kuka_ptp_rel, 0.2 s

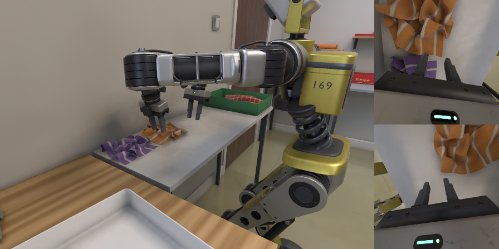R joints 84 21 -94 98 -93 71 -13, 416 12 84, 0 24 -97, 100 0 0, 35. L joints 89 50 -101 98 -83 68 -45, 457 193 73, -1 -23 -97, -100 1 0, 40. Torso joints 334. Base. Camera -150 805 413, 57 -75 -35, -79 -61 1

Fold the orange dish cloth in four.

R: PTP_REL {A1 -0.24, A2 -0.30, A3 -0.02, A4 -0.52, A5 -0.33, A6 -0.37, A7 0.82}
L: PTP_REL {A1 -0.16, A2 -0.26, A3 -0.14, A4 -0.21, A5 -0.31, A6 -0.11, A7 0.34}
